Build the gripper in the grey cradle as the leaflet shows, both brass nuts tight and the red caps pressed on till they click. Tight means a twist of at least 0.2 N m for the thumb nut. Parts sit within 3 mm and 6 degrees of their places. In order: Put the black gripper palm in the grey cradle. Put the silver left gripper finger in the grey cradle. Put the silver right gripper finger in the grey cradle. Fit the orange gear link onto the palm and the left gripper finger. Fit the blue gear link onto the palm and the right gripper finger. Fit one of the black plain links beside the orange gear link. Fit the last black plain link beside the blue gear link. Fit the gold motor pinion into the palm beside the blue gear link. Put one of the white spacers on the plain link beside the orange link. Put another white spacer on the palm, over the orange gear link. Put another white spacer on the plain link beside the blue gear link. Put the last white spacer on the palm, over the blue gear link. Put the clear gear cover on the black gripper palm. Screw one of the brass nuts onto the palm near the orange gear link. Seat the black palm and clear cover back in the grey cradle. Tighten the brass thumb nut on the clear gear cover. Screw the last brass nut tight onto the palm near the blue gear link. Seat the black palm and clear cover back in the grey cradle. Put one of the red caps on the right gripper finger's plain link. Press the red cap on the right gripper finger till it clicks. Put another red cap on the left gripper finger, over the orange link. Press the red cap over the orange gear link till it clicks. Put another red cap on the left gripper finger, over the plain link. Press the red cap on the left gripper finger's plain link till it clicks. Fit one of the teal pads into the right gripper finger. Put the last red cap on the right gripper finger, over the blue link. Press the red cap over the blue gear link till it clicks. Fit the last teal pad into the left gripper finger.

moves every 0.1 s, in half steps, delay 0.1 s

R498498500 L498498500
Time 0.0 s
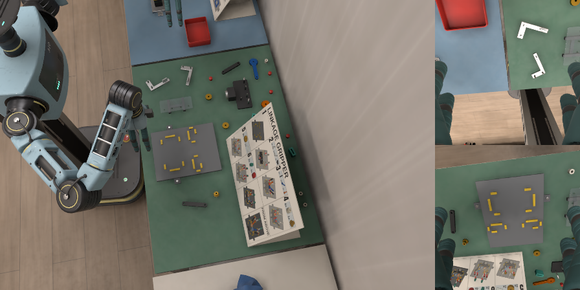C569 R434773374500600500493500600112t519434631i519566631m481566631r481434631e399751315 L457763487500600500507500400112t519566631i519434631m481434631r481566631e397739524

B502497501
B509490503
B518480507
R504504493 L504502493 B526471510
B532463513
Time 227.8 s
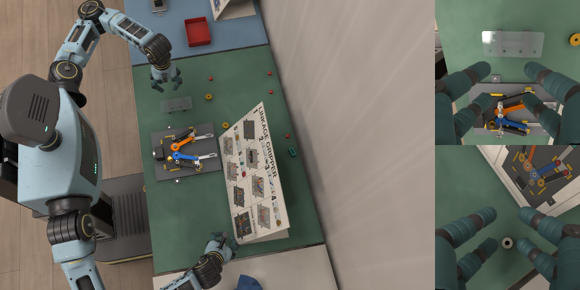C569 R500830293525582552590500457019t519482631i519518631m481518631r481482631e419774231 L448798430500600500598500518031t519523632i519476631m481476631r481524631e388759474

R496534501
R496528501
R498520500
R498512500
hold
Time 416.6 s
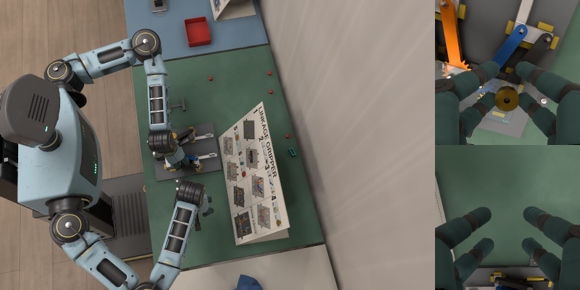C569 R476815317501600498401500483030t518477631i519523631m481523631r481477631e448761247 L459826368517598507539500408015t519516631i519484631m481482632r481518632e438748436

L499500488500612500500
L497500486500612500500m500510497r500492497
L495500487500612498500
L493500487498614499500r500491497
L491500490498614500500m500511496
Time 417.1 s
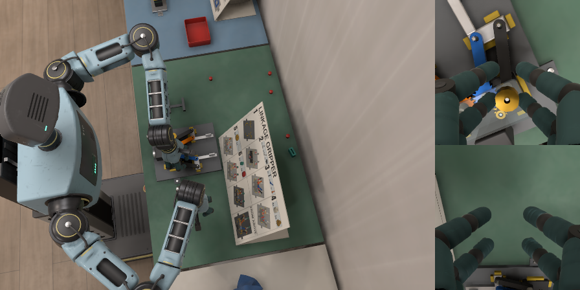C569 R476816317501600498401500483030t518477631i519523631m481523631r481477631e448760247 L459826365517598494464500407015t519516631i519484631m481482632r481518632e436745439

L489500490498614500500r500491497
L488498493500612500500m500512496r500490497
L486498493500612498500m500512496r500490496
L486498495498612499500r500489496
L485500497498614500500m500512495
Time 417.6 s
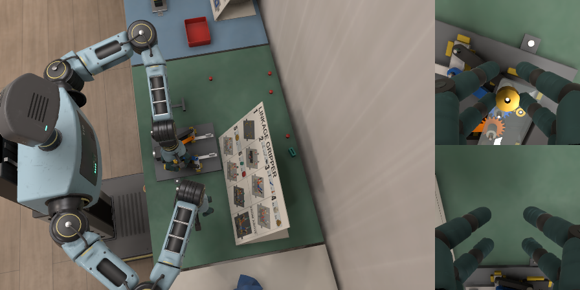C569 R476816317501600498401500483030t518477631i519523631m481523631r481477631e448760247 L457826363508598483409500459015t519516631i519484631m481483632r481518632e435745441

L485500499498614500500m500513495r500488496
L484500502500614500500
L484498504500612500500r500487495
L485498506500606500500m500513495
L489498505500578500500r500486495e507502486
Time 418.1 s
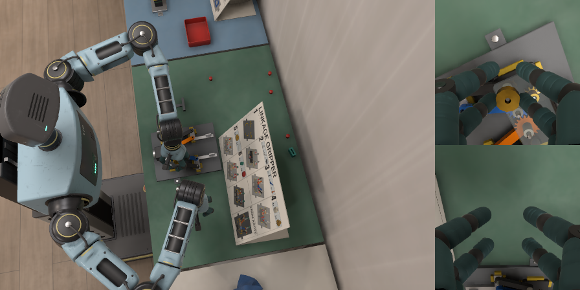C569 R476815317501600498401500483030t518477631i519523631m481523631r481477631e448760247 L454826363495598482404500527015t519516631i519484631m481483631r481518632e435747441

Re502500501 L492498502500546500500m500514495e504498493
L496498501r500485495e503498495
Le501498498
Lm500515495r500484494
hold
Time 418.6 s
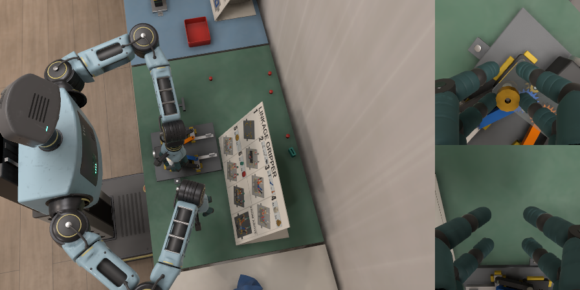C569 R476815317501600498401500483030t518477631i519523631m481523631r481477631e448760247 L453826363488598485423500564015t519516631i519484631m481483631r481518632e436747440

Lm500515494
Lt500506500i500494500m500509495r500489495
Lt500510500i500490500m500504496r500494495
Lm500502496r500496495
L498498500m500501497r500497496
